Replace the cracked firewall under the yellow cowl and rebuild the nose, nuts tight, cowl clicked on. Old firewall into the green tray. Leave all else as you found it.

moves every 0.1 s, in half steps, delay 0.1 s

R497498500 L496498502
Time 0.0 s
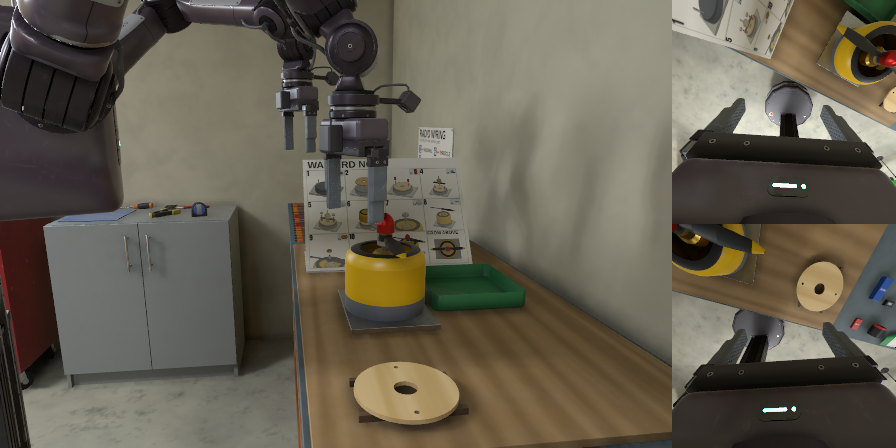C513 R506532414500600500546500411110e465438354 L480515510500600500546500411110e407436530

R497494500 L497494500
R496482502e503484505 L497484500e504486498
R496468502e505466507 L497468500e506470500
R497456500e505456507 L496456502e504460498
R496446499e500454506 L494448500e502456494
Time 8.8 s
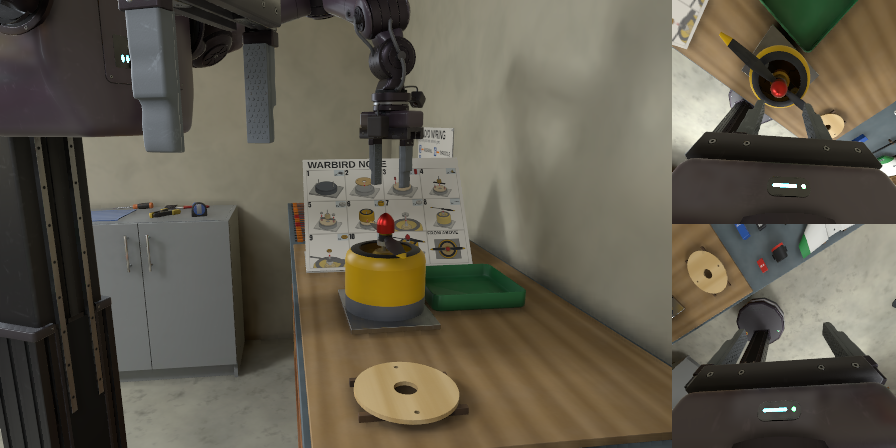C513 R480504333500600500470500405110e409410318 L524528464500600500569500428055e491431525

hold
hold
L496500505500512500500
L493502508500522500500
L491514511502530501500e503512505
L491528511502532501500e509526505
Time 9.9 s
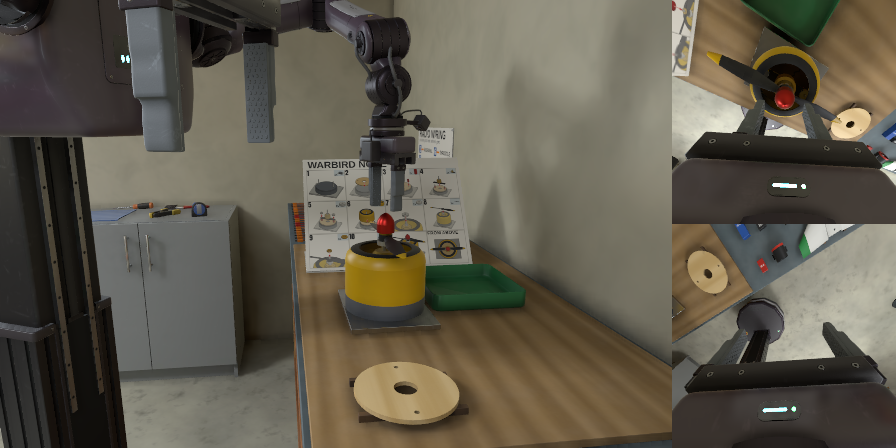C513 R480504333500600500470500405110e409410318 L523541466500600500550500413055e493439526

L499532502
L499522502
L497514500
L497506500
L497502500
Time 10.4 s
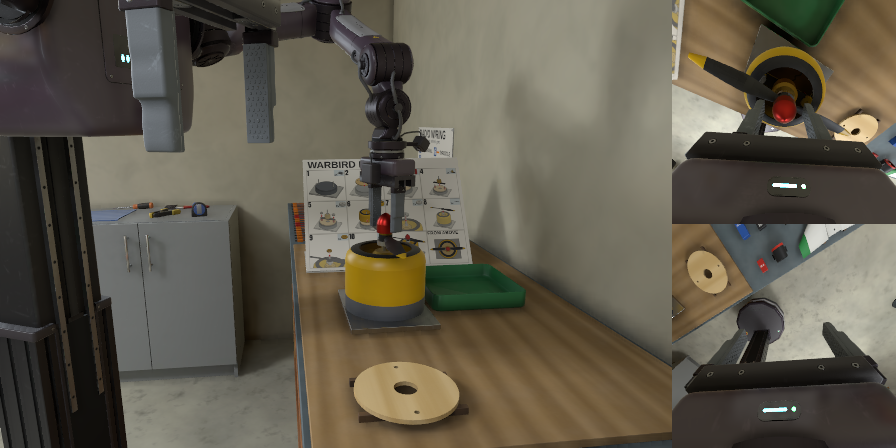C513 R480504333500600500470500405110e409410318 L523549466500600500550500413055e496444525

hold
hold
L499498502500500500465
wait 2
L497498500
hold
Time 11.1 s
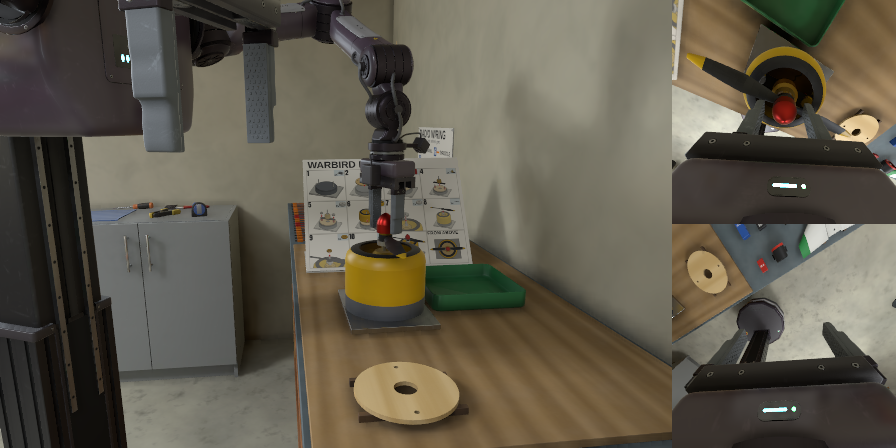C513 R480504333500600500470500405110e409410318 L523550466500600500550500413050e496444525

hold
hold
hold
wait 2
L497500500500452500500e502522504
L497498500500402500500
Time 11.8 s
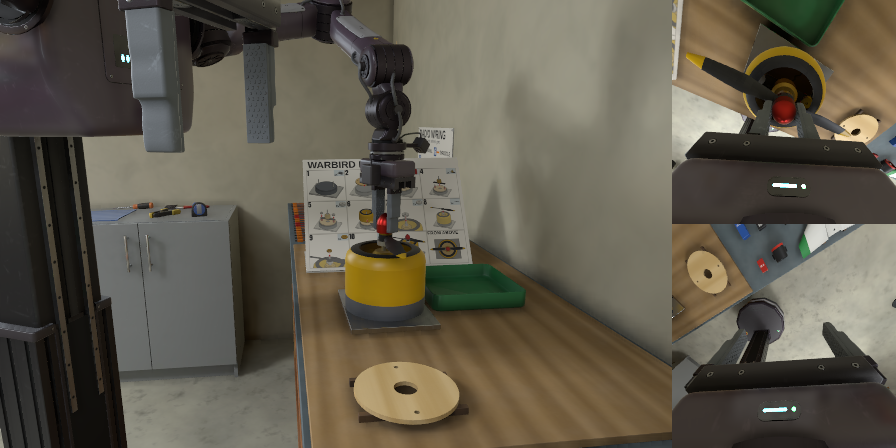C513 R480504333500600500470500405110e409410318 L523550466500600500554500416033e496444525

L497498500500382500500
L497498500501380498500
L497498500501382498500
L497498500500382500500
L497498500500382500500e503508497
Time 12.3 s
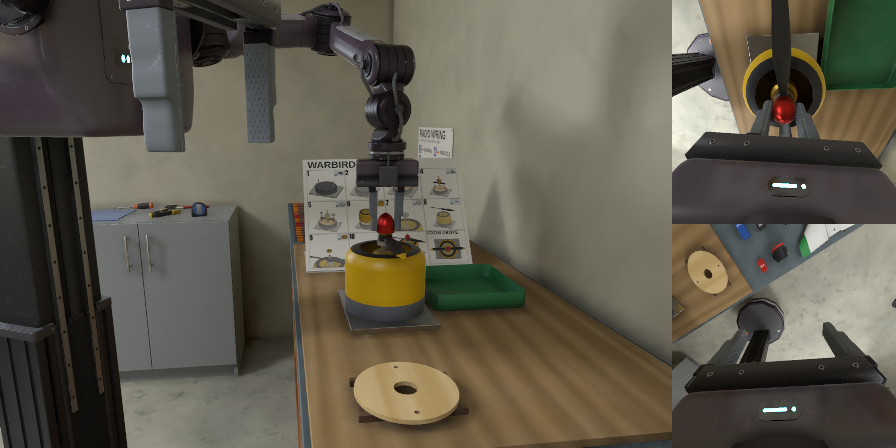C513 R480504333500600500470500405110e409410318 L523550466500600500600500510033e495450528

L497498500500382500500
L497498500500382500500e503500497
L497498500500382500500
L497498500501384498500
L499498502500382500500
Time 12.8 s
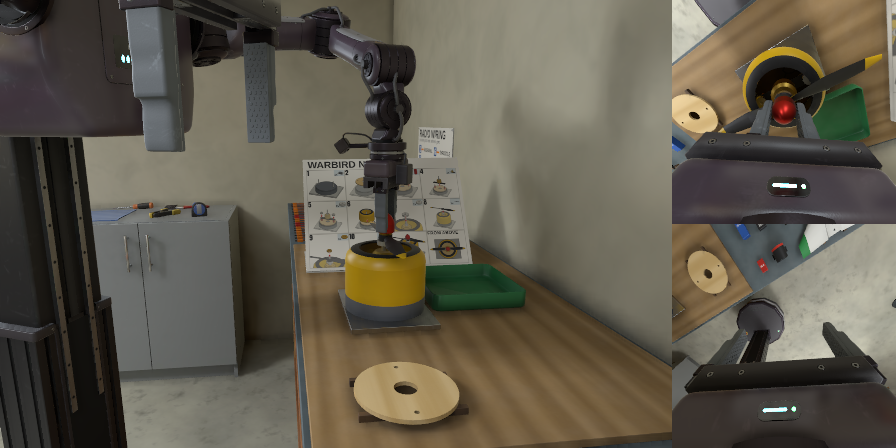C513 R480504333500600500470500405110e409410318 L523549466500600500535500594033e495452528

L499498502500382500500e503504497
L499498502503382500500
L499498502502382501500
L499498502500382500500
L499498502500384500500
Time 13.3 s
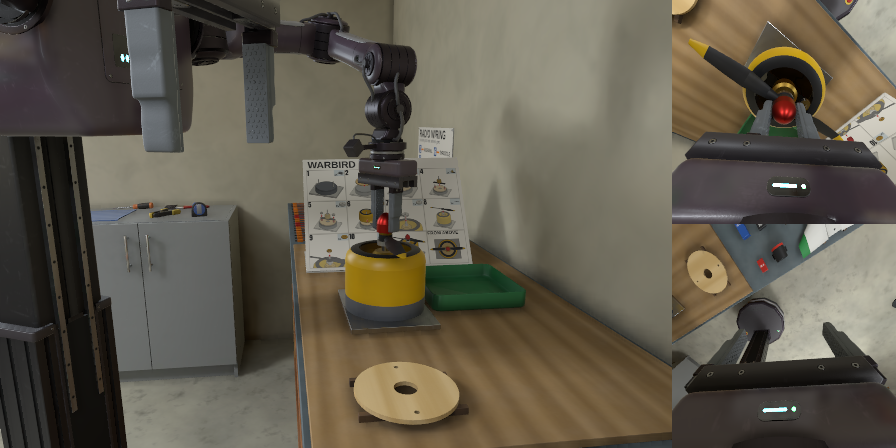C513 R480504333500600500470500405110e409410318 L523549466500600500431500572033e494454529

L499498502502382501500e504504495
L499498502502382501500
L499498502500382500500
L499498502500382500500
Re506500502 L497498503502382501500e504504495
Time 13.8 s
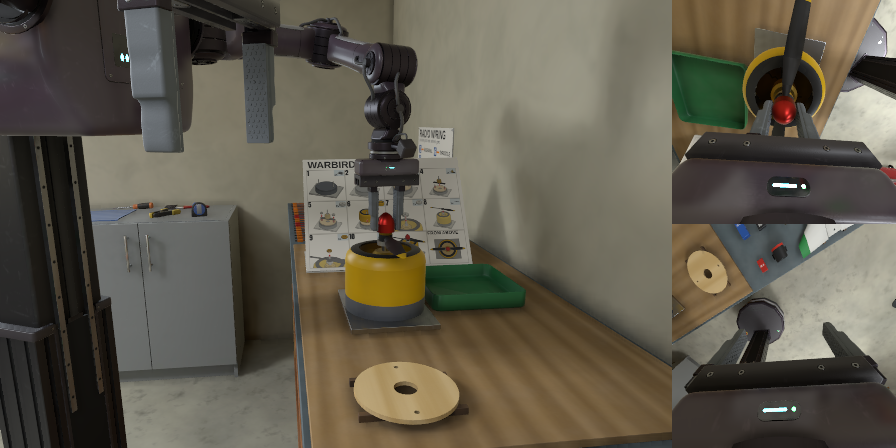C513 R480504333500600500470500405110e409410318 L523549466500600500402500481033e494457530

L497498503502382501500e504496495
L496498502500382500500
L497498500500382500500
Re509500502 L497498500500390500510e504504495
L496498502500426500500
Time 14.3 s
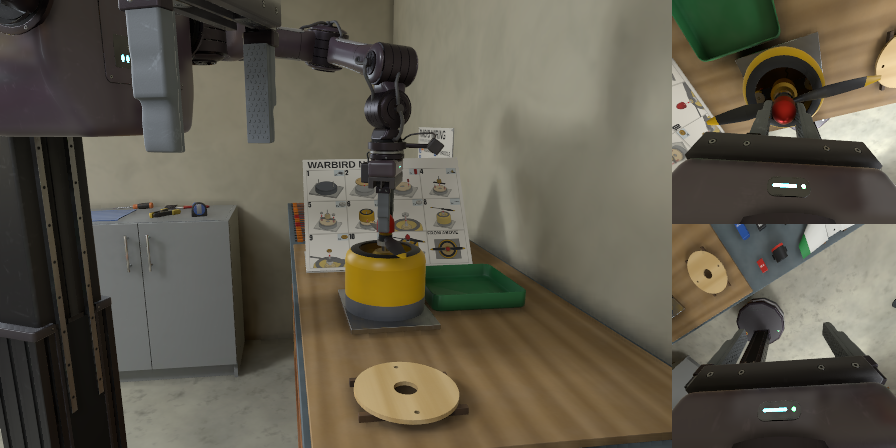C513 R480504333500600500470500405110e409410318 L523549466500600500484500401033e494459530

L496498502500464500500
L497498503500486500500
hold
hold
hold
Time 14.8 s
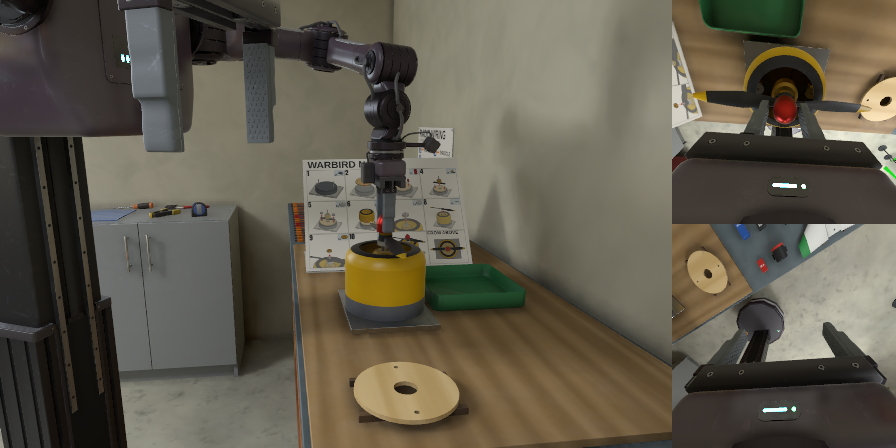C513 R480504333500600500470500405110e409410318 L523549467500600500511500401043e493459531

hold
hold
L498498499500550500500
L497496500500600500500
L497496500500616500500e505490491
L497498500500616500500
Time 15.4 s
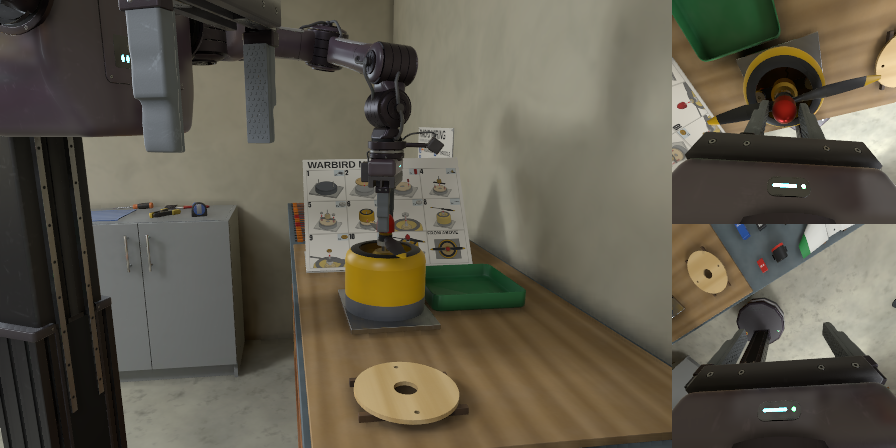C513 R480504333500600500470500405110e409410318 L523549467500600500464500407043e494459530

L497498500500618500500
L497498500500618500500e504490495
L499500502500618500500
L500498500500616500500
L497498500500616500500e506486490
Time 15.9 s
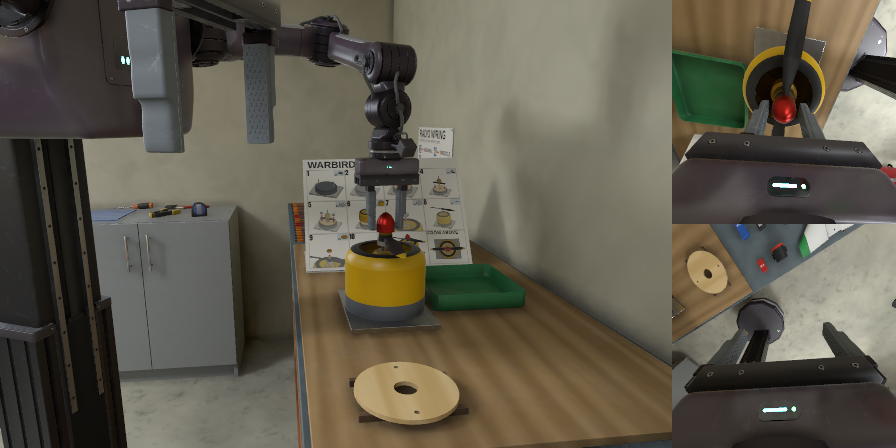C513 R480504333500600500470500405110e409410319 L523549467500600500400500492043e494456530

L497498500500618500500
L497498500500618500500
L497500500500618500500
L497500500499618502500e504488495
L499498502499616502500
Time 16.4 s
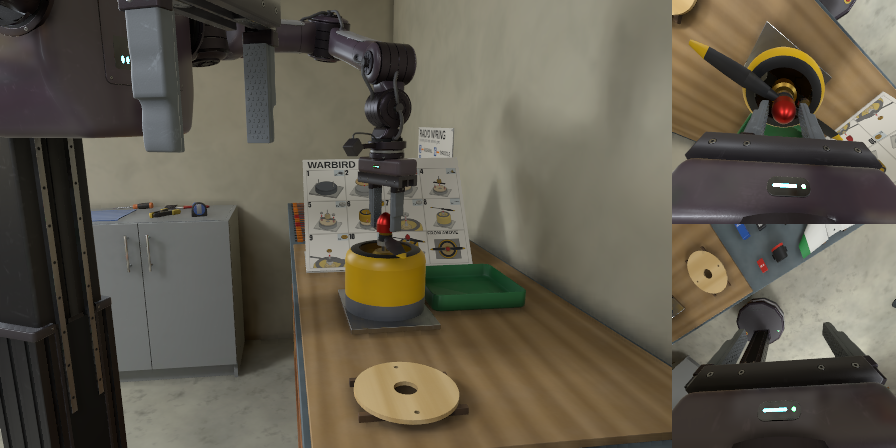C513 R480504333500600500470500405110e409410318 L523549466500600501449499586043e495454529

L499498502498616499500
L497500500498616499500e502488494
L497498500500618500500
L499498502500618500500
L497498500500616500500e504486493
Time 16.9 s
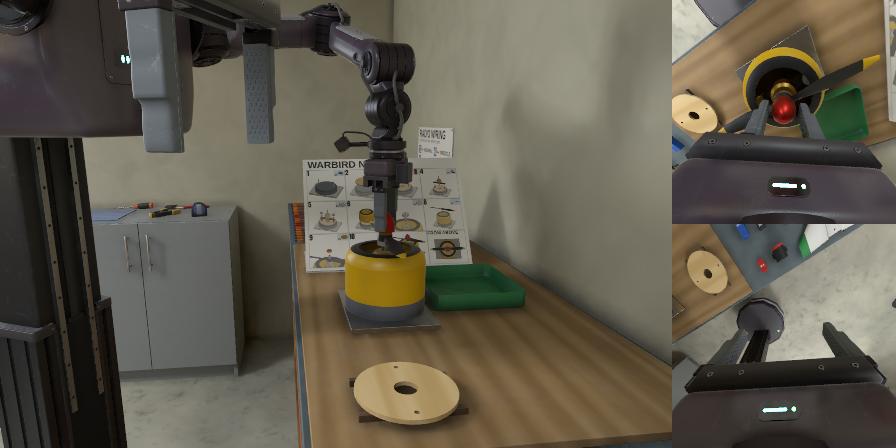C513 R480504333500600500470500405110e409410318 L523549466500600500554500584043e495450528

L497498500500616500500
L499498502500618500500
L499500502499618502500e504486493
L497500500499618502500e503496497
L497500500500618500500
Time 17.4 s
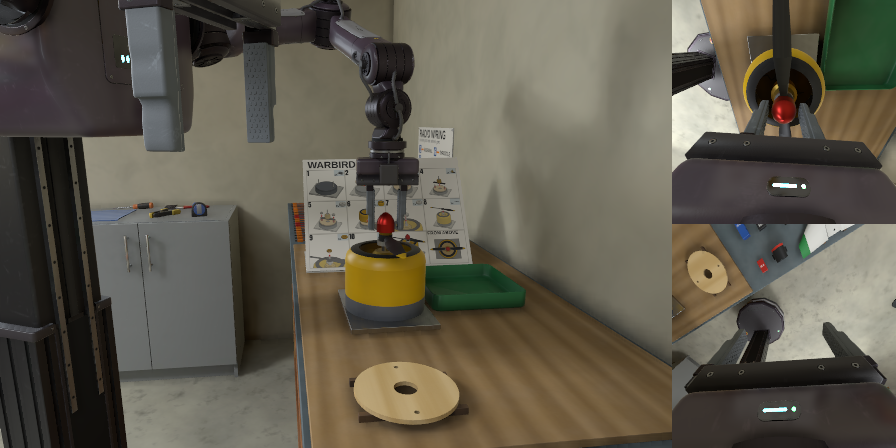C513 R480504333500600500470500405110e409410318 L523549466500600500599500488043e495447527

L499500502500616500500
L499500502500610500477
L497500500500574500500
L497498500500536500500
hold
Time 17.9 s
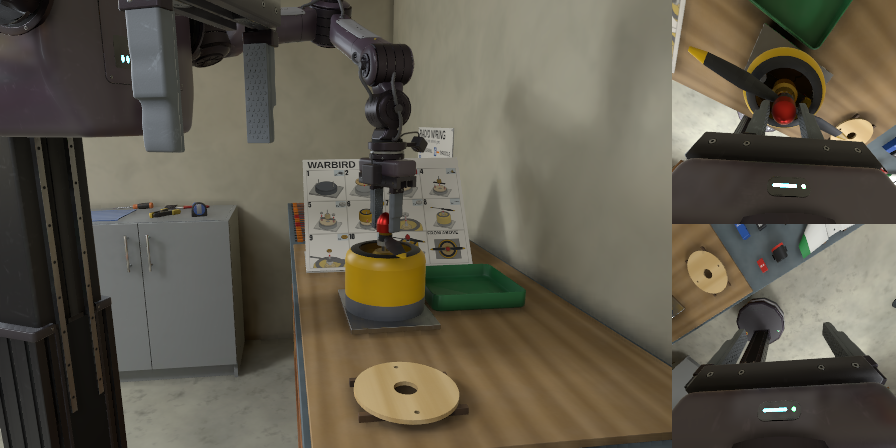C513 R480504333500600500470500405110e409410318 L523549466500600500553500415034e495446526

L499498502500502500500
hold
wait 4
L497498500500450500500
L497498500500400500500
L497498500500384500500
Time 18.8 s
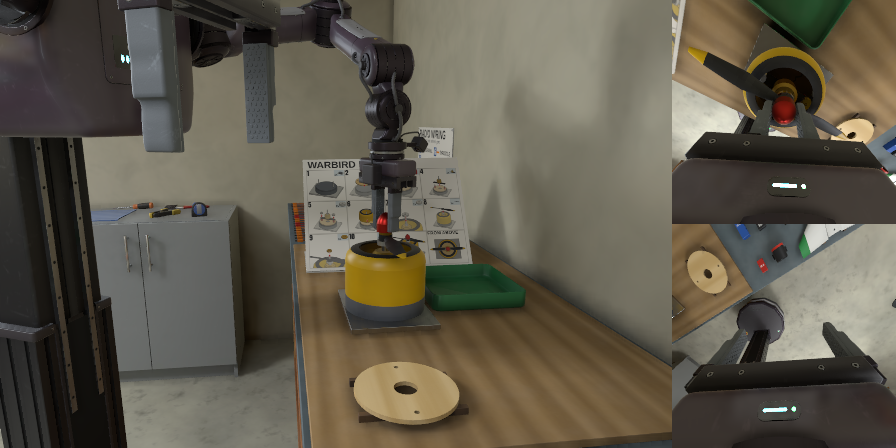C513 R480504333500600500470500405110e409410318 L523549466500600501563501423032e495446526

L496498502500384500500e500510503
L496498502500384500500
L497498500501384498500
L497498500501382498500e502508501
L497498500500382500500
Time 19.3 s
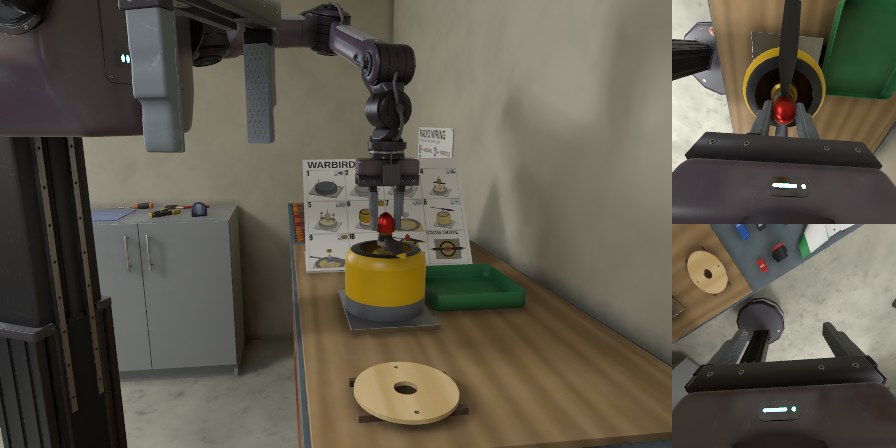C513 R480504333500600500470500405110e409410318 L523549466500600500598500521032e495450528

L497498500501382498500
L497498500501382498500
L497498500501382498500e504506495
L497498500501382498500
L497498500501382498500
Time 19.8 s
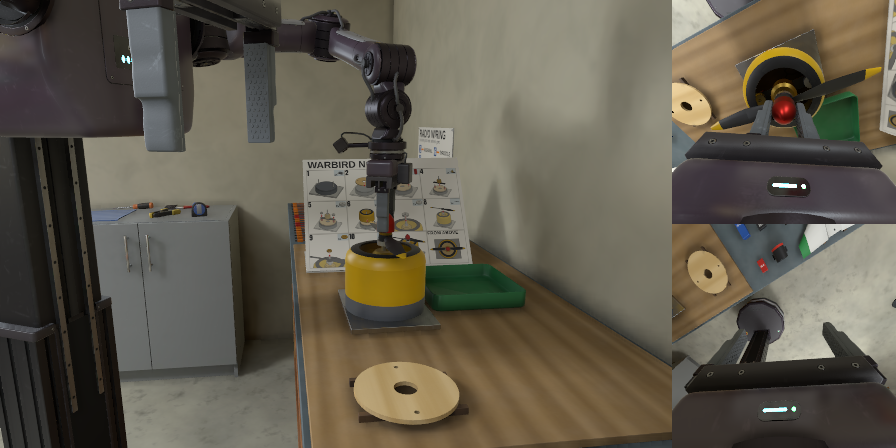C513 R480504333500600500470500405110e409410318 L523549466500600500523500597032e494453529

L497498500502382501500
L497498500502382501500e505502494
L497498500503384500500
L499498502503384500500
L497498500500382500500
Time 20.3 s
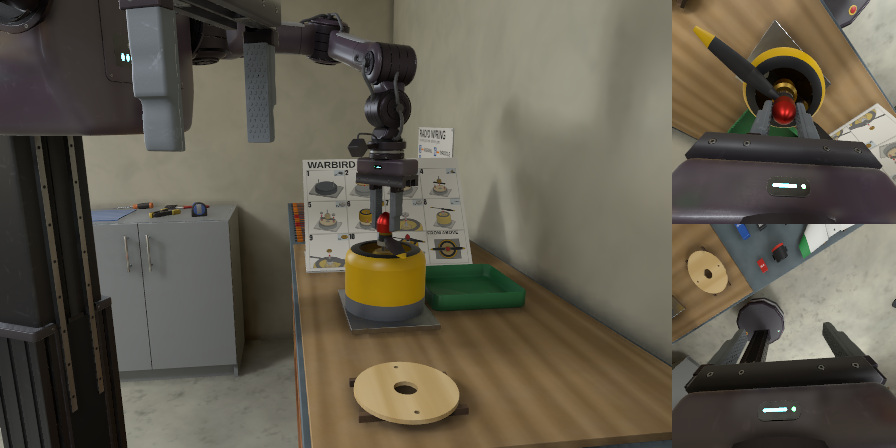C513 R480504333500600500470500405110e409410318 L523549466500600500423500564032e494455529

L497498500500382500500
Re506500502 L499498502500382500500e504504495
Re506502502 L499498502500382500500e505488494
L499498502500382500500
L499498502500382500500
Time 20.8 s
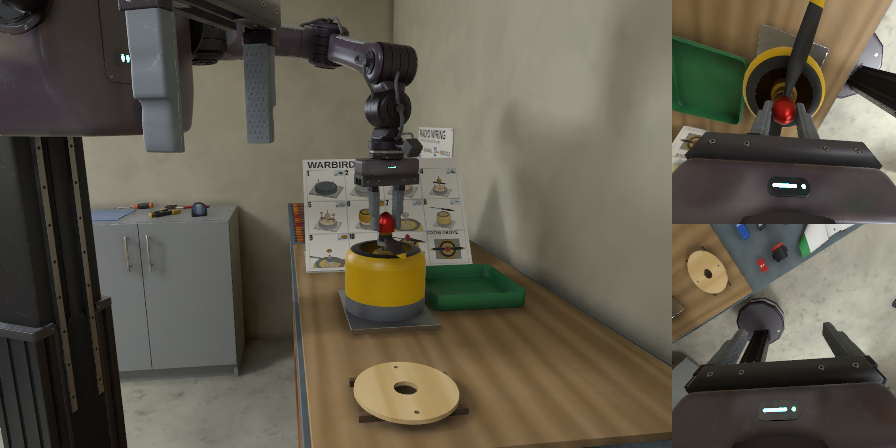C513 R480504333500600500470500405110e409410318 L523549466500600500409500459032e494457530

Re507500501 L499498502500382500500e503504497
L497498500500382500500
L497498500500390500510
L499498502500424500500
L499498502500464500500
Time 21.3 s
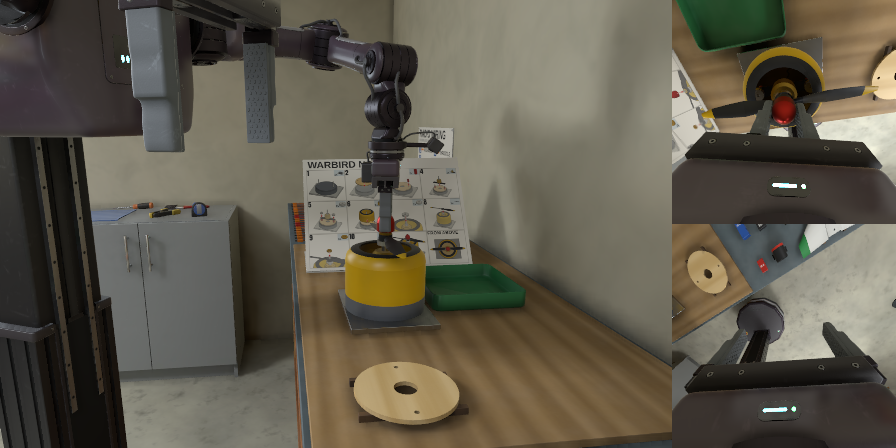C513 R480504333500600500470500405110e409410318 L523549466500600500495500400032e494458530

L499498502500488500500
hold
hold
hold
hold
L497498500500550500500e505490497
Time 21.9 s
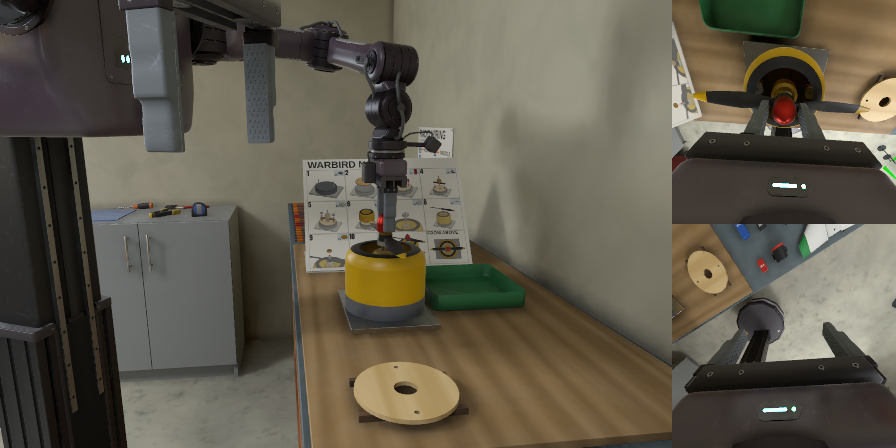C513 R480504333500600500470500405110e409410318 L523549466500600500511500401042e494459530

L497496500500600500500
L497496500500616500500
L496498502500616500500
L497498500500618500500e505486494
L497498500500618500500
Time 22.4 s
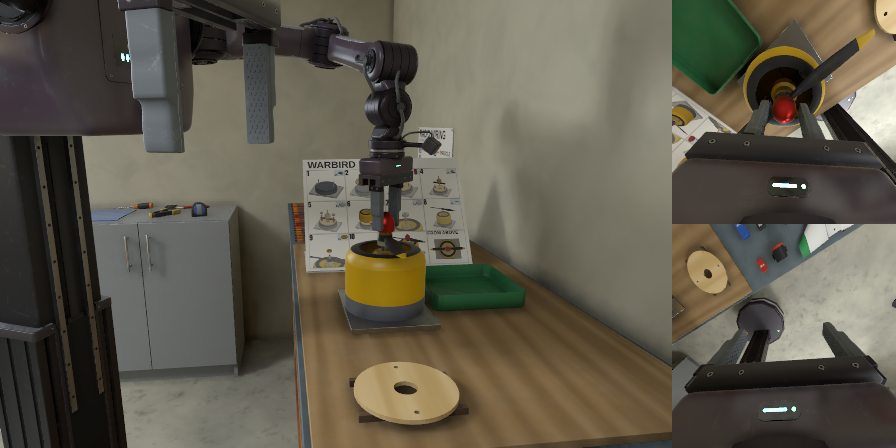C513 R480504333500600500470500405110e409410318 L523549466500600500428500431042e494457530

L497498500500618500500
L497500500500618500500
L497498500500616500500e504488495
L497498500500616500500
L497498500500618500500
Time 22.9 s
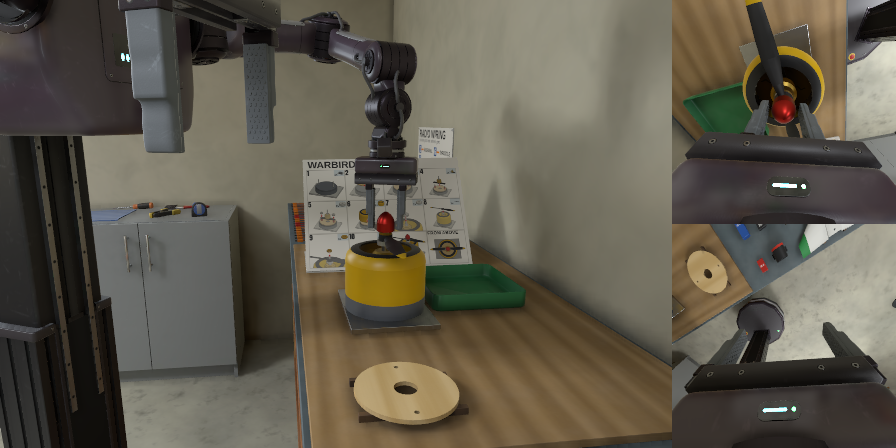C513 R480504333500600500470500405110e409410318 L523548466500600501406500535042e494454529

L497500500499618502500e503488497
L499500502499616502500
L499498502500618500500
L497498500498618499500e502486494
L497498500498616499500
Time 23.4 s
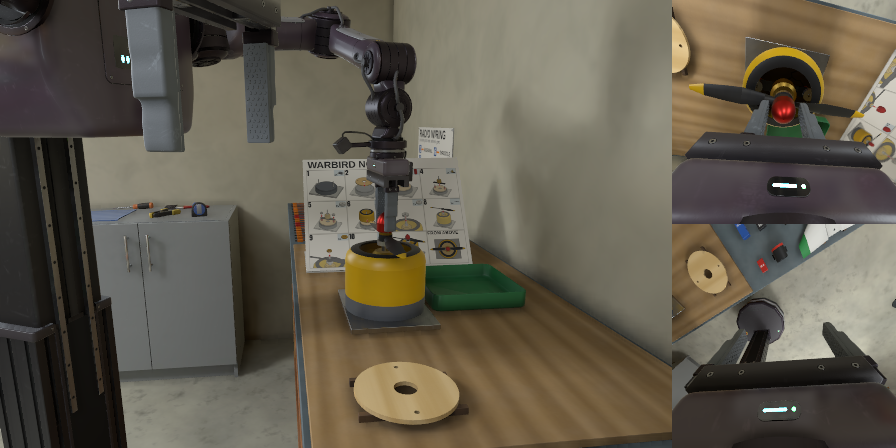C513 R480504333500600500470500405110e409410318 L523549466499600500490499600042e495452528

L499498502500616500500
L497498500500618500500
L498498499500618500500e505486491
L499500502500618500500
L499500502499618502500
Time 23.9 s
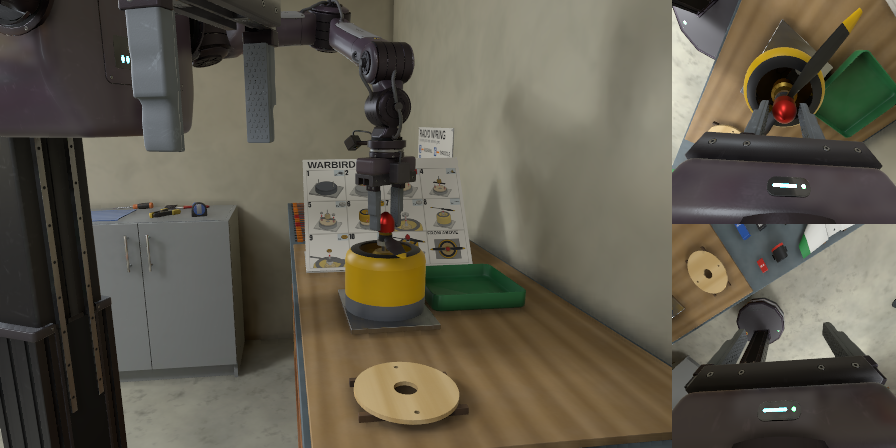C513 R480504333500600500470500405110e409410318 L523548466500600501585500553042e495448527

L497498500499618502500
L497500500500616500500
L496502502500616500500
L499500502500618500500
L499498502500612500478
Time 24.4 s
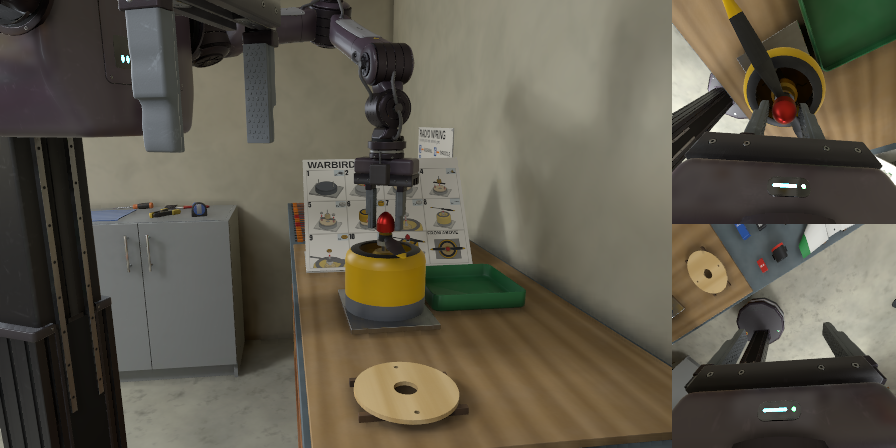C513 R480504333500600500470500405110e409410318 L523549466500600500585500447042e495446526

L497498500500574500500
L497498500500534500500
L499500502500512500500
hold
hold
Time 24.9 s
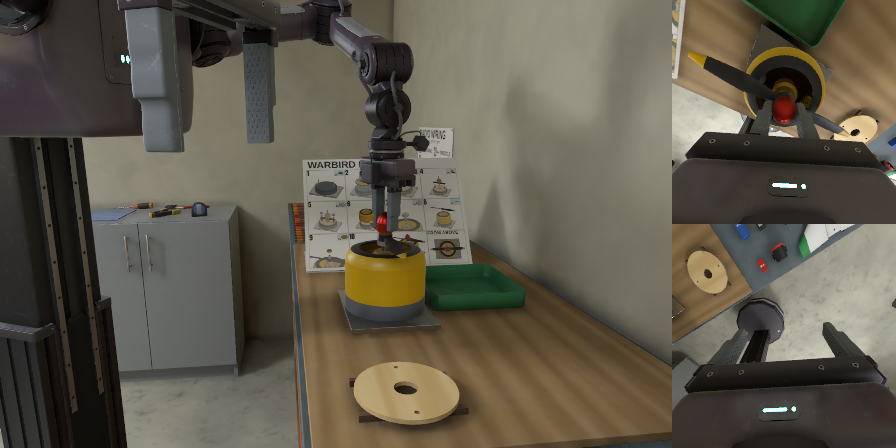C513 R480504333500600500470500405110e409410318 L523549466500600501551500414032e496445526

hold
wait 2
L499500502500450500500
L499498502500402500500
L499498502500384500500
L499498502500382500500e502510501
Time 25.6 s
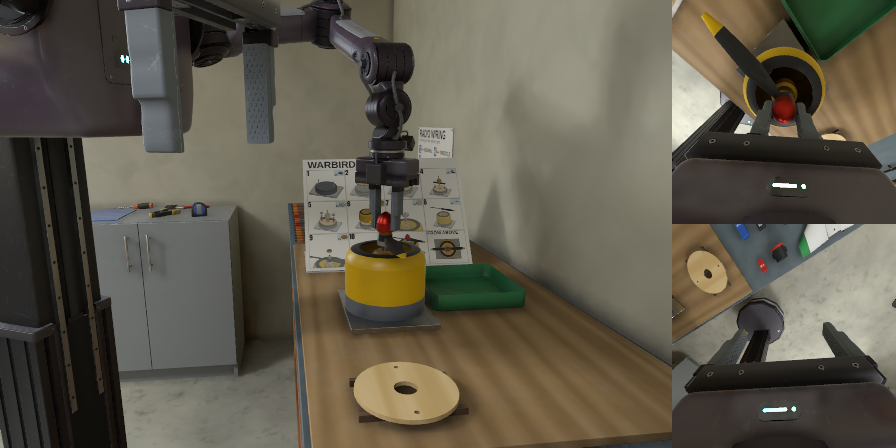C513 R480504333500600500470500405110e409410318 L523549466500600500585501447032e495447526

L499498502501382498500
L499498502501382498500
L499498502500382500500
L497498503501384498500e501506498
L496498502501384498500
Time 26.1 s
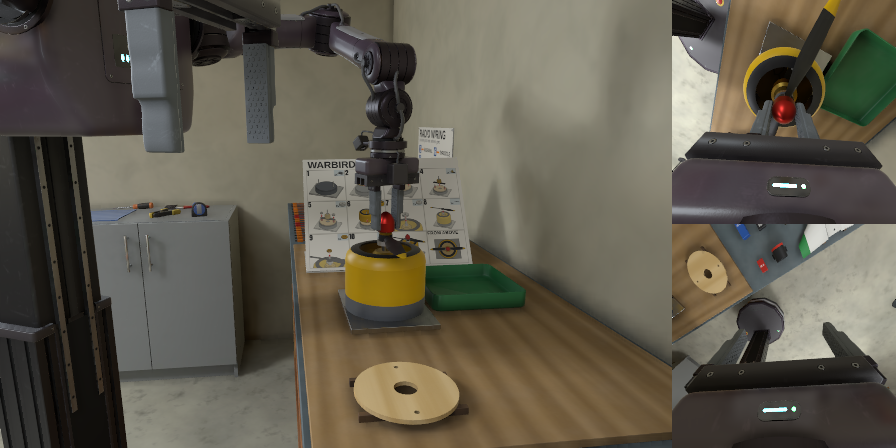C513 R480504333500600500470500405110e409410318 L523549466499600500585501553032e495450528

L497498500501382498500
L497500500501382498500
L496500502501382498500e503506497
L496498502503384500500
L497498500503384500500
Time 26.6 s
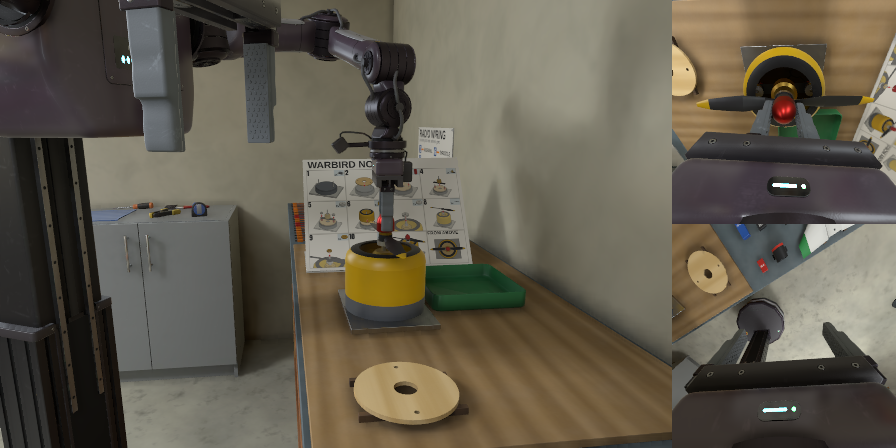C513 R480504333500600500470500405110e409410318 L523549466500600500490500599032e494453529

L497500500503382500500
L497498500502382501500
L497498500502382501500e505502494
L497498500502382501500
L497498500502382501500
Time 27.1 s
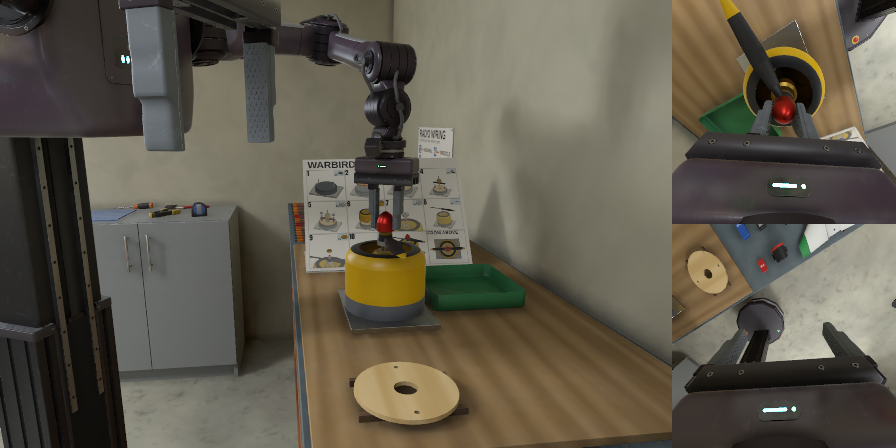C513 R480504333500600500470500405110e409410318 L523549466500600500406500534032e494455530

L497498500502382501500
Re509500502 L497498500500384500500e505500494
L497498500500384500500e505486491
L497498500500382500500
L497498500500382500500
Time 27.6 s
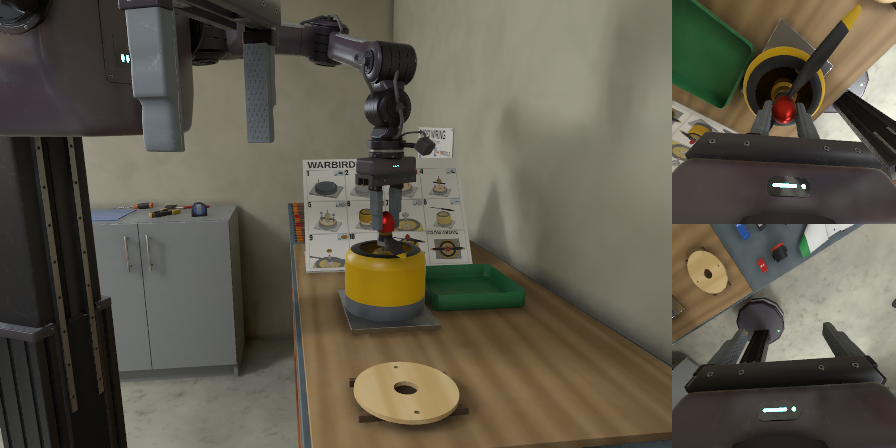C513 R480504333500600500470500405110e409410318 L523549466500600500427500431032e494456530

L497498500500382500500
Re506500502 L497498500500390500510e503504497
L499498502500424500500
L499500502500464500500
L497500500500488500500
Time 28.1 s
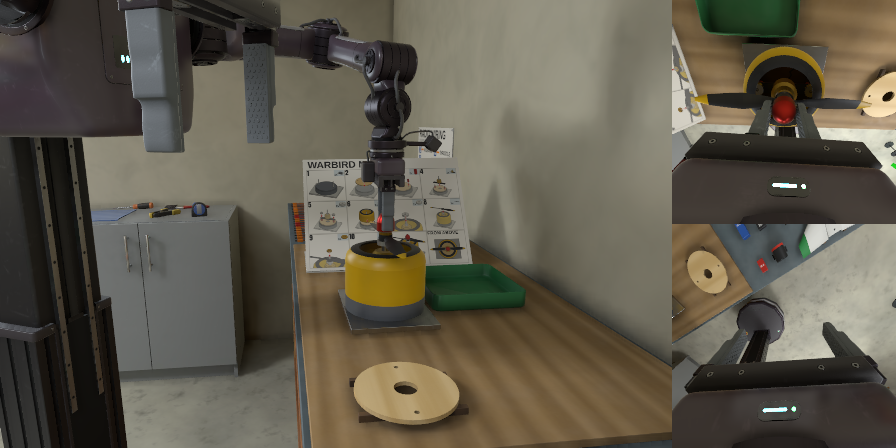C513 R480504333500600500470500405110e409410318 L523549466500600500509500400042e494457530

hold
hold
L499498502
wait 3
L497498500500548500500
L497496500500598500500
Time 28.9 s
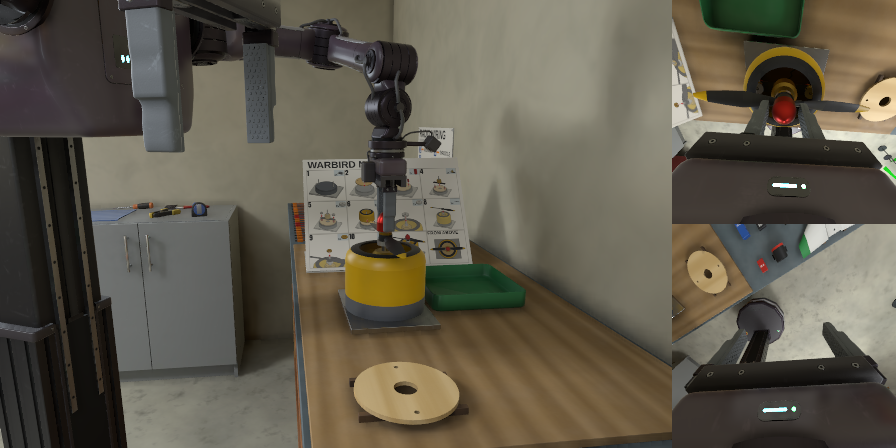C513 R480504333500600500470500405110e409410318 L523549466500600500511500401042e494458530

L497496500500616500500e504490495
L497498500500618500500
L497498500500618500500
L497498500500618500500e504488495
L499500502500618500500
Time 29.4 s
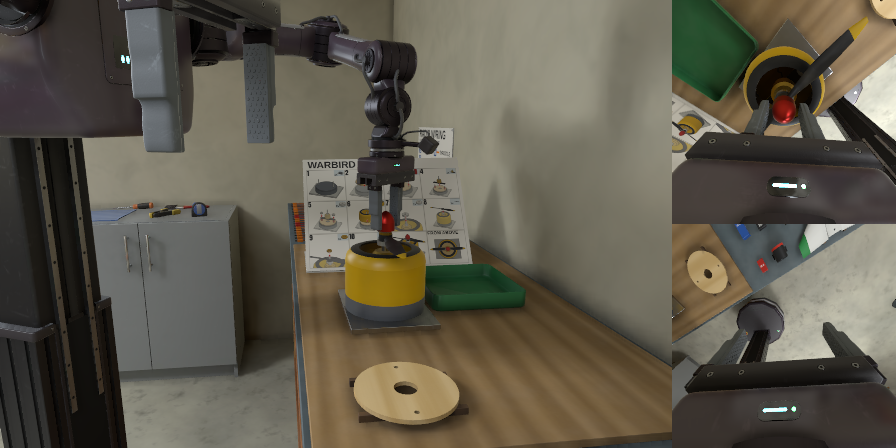C513 R480504333500600500470500405110e409410318 L523548466500600500420500440042e494456530

L499498502500618500500
L497498500500616500500e505488491
L497498500500616500500
L497498500500618500500
L497500500500618500500
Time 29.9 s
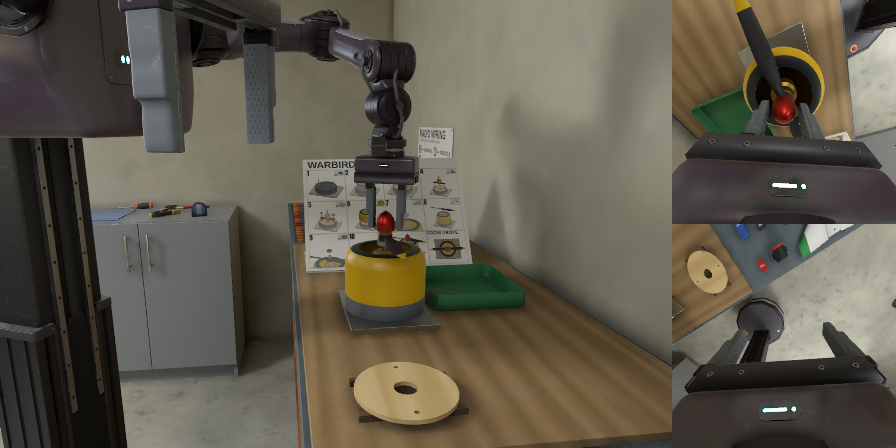C513 R480504333500600500470500405110e409410318 L523548466500600500411500545042e494453529

L499500502500616500500e505484491
L499498502500618500500
L497498500499618502500
L497498500499616502500
L499498502500616500500e504486493
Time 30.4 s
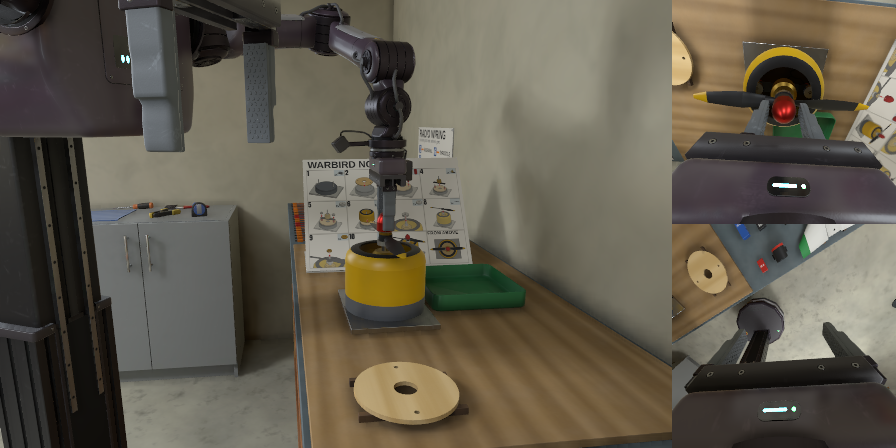C513 R480504333500600500470500405110e409410318 L523548466500600500501500600042e495450528

L499500502498618499500
L497498500498618499500
L497498500500618500500e504484493
L497498500500618500500
L499500502500618500500e503500497
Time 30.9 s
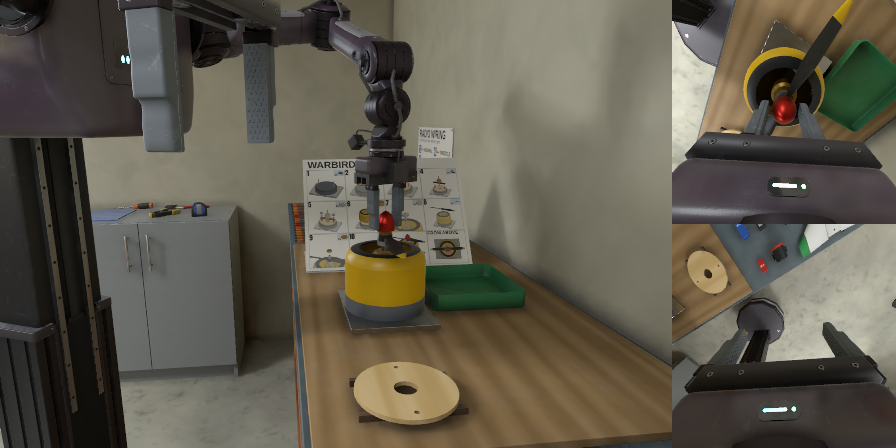C513 R480504333500600500470500405110e409410318 L523548466500600500590500543042e495447527

L497500500500618500500
L497502500500616500500
L497500500500618500500
L497500500502610501478
L497498500500574500500
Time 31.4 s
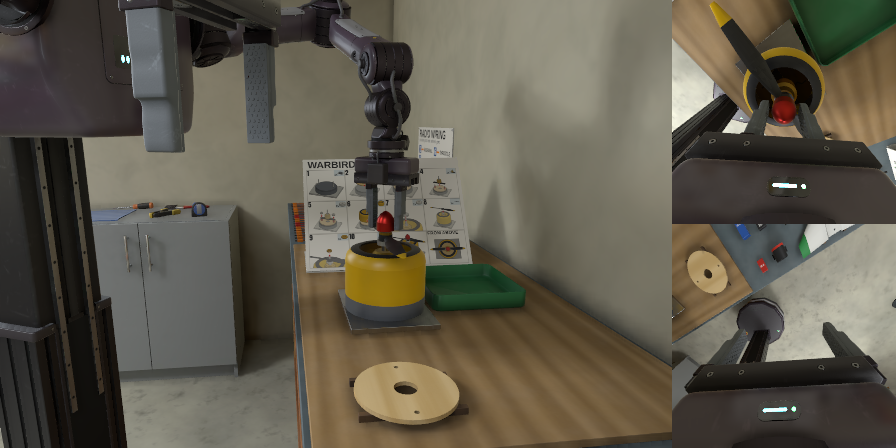C513 R480504333500600500470500405110e409410318 L523549466500600500578500438042e495446526

L499498502500536500500
L499498502500512500500
hold
hold
hold
hold
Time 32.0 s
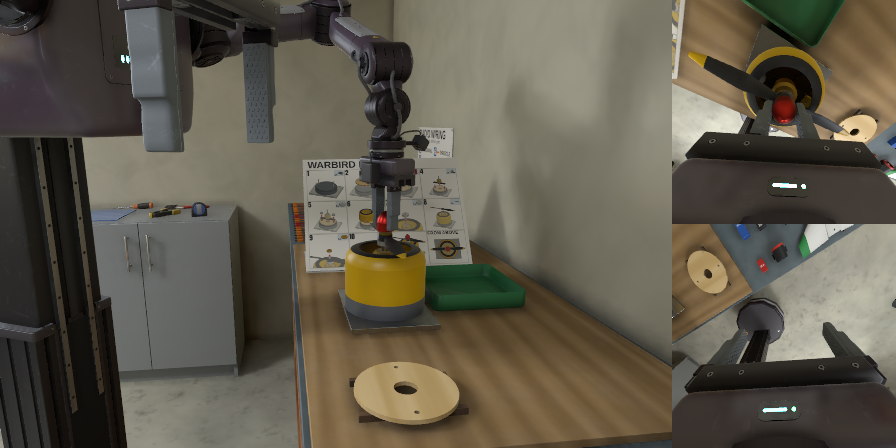C513 R480504333500600500470500405110e409410318 L523549466500600500551500414032e495445526

L499498502500450500500
L499498502500402500500e502508501
L499498502500384500500
L499498502500382500500
L499498502500382500500e502510501
